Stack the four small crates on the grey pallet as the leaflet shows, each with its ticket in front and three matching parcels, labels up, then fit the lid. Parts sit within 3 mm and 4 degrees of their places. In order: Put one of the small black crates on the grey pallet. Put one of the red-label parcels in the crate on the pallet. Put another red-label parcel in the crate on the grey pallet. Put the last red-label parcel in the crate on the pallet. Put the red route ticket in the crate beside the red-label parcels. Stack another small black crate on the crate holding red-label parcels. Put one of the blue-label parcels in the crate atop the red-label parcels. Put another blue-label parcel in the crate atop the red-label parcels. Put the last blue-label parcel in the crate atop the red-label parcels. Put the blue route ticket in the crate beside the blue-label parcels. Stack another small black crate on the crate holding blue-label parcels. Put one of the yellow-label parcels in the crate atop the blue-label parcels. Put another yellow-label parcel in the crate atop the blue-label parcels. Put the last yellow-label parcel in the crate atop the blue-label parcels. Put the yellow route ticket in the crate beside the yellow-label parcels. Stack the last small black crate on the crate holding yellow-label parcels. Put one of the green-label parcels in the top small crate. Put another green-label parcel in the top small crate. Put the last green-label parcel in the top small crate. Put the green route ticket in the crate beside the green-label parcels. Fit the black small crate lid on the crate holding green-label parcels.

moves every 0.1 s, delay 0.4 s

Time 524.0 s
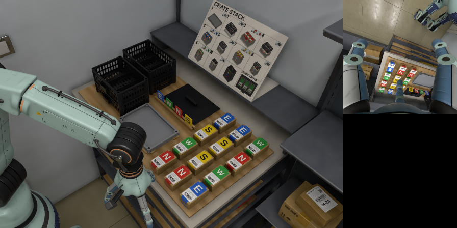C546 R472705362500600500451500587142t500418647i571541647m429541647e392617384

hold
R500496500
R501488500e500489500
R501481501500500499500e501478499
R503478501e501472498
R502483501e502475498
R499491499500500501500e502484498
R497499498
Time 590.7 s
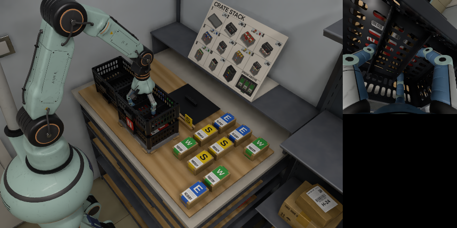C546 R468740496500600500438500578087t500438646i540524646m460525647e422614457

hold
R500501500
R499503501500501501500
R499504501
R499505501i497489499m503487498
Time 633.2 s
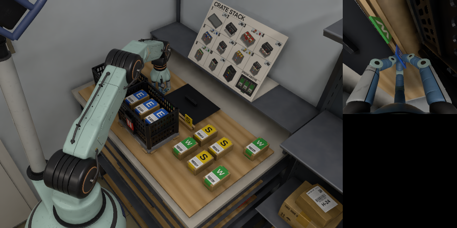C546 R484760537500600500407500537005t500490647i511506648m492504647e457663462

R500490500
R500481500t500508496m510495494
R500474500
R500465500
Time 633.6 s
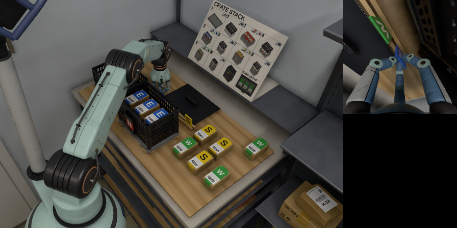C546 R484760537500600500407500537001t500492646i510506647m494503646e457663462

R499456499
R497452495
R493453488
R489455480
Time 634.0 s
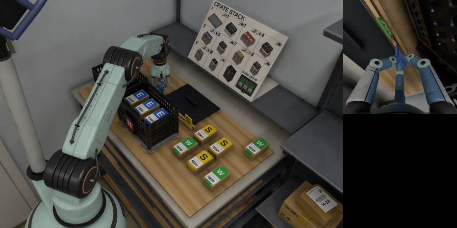C546 R484751537500600500407500537001t500492646i510506647m494503646e457659460

R487456475
R485459472
R484467471
R482475466
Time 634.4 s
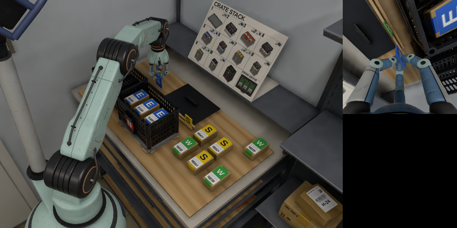C546 R482731534500600500407500537001t500492646i510506647m494503646e455649455

R479483459
R476489455499499501500
R474491453i487491492m510496494
R474491453
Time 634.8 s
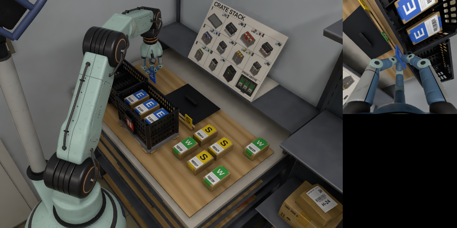C546 R476715522500600500407500537001t500492646i510506647m494503646e450632443

R475491452
R476494454
R478500460
R482512467
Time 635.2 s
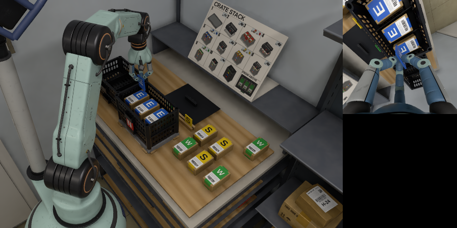C546 R465710502499600500407499536001t500492646i510506647m494503646e444617426

R486525475
R492529485
R497523494
R499515499m510497495
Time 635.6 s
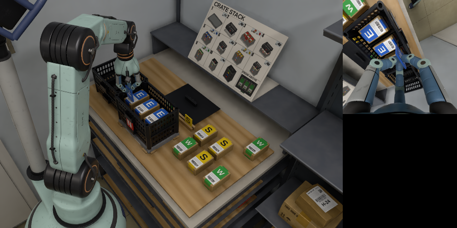C546 R455708484499600500407499536001t500492646i510506647m494503646e438608408

R500506500
hold
hold
R500500500
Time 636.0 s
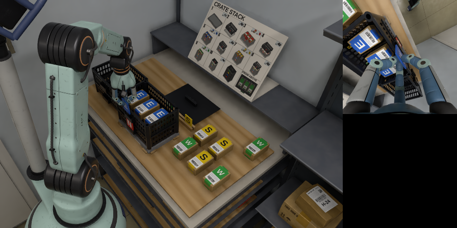C546 R452719478499600500407499536001t500492646i510506647m494503646e437608407

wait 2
R501501501499500500500
R501503502498499501500
R502504503497499501500
R503505503497500501500
R502505503497500502500
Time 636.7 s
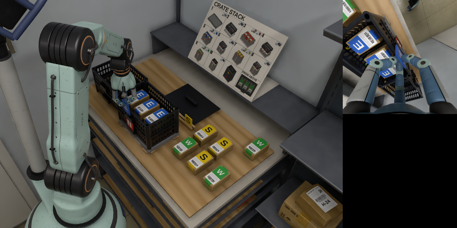C546 R452720478499600500407499536001t500493646i510506647m494503646e437608408

R502505503497499502500
R501505502
R500505500
R500505500
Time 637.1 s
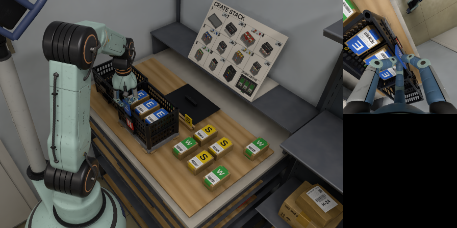C546 R453721479498600496406499535001t500493646i510506647m494503646e438609411

R501504501
R501504501
R501504500
R500505500
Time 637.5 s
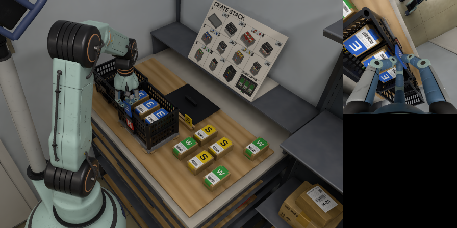C546 R453724480496600493406499534001t500493646i510506647m494503646e439611415

R500506500
R500506500
R500506500
R500505500499500501500
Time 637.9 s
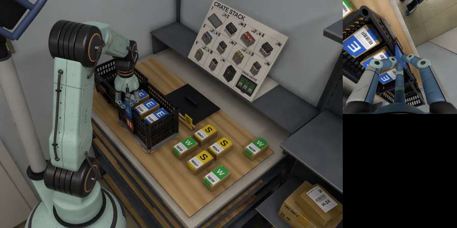C546 R454725480496600493406499534001t500493646i510506647m494503646e440611416

R500505500
hold
R500501500
Ri486490491m509498495
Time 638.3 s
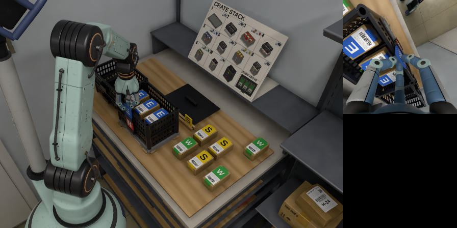C546 R454728480496600493406499534001t500493646i510506647m494503646e440612417

hold
Rt500506497i490493494m507498497
Rt500502499i496497498m502499499
Rt500499500i501501500m499500500
R500499500t500497500i503502500m497502500
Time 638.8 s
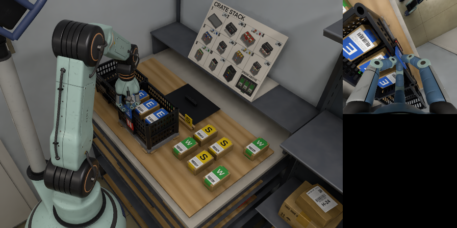C546 R454729480495600492406498534001t500493646i510506647m494503646e441613418

Rt500495500i504502500m496503500
Rt500484500i514508499m486509500
R500499500t500473500i522513499m476515500
R500494500t500469501i529517500m468519501
R500486500t500462500i533519499m465521500
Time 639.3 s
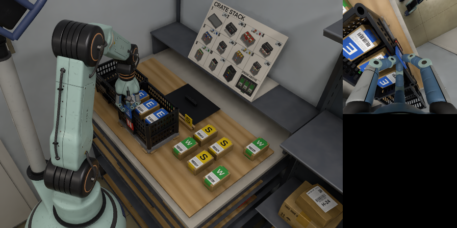C546 R453729480495600492406498534006t500490646i512507647m492504646e440612418

R499474502t500469500i526515500m471517500
R498465506500501499500
R494467517500504499500
R491476528500507499500
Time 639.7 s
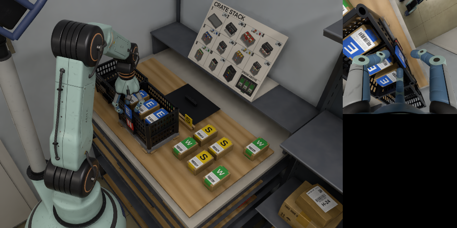C546 R454727480495600492406498534062t500461647i535521647m467519647e440612418

R489490539501509499500t500499500m499500500
R486501546501510499500
R485507549501510498500
R485509550502511498500
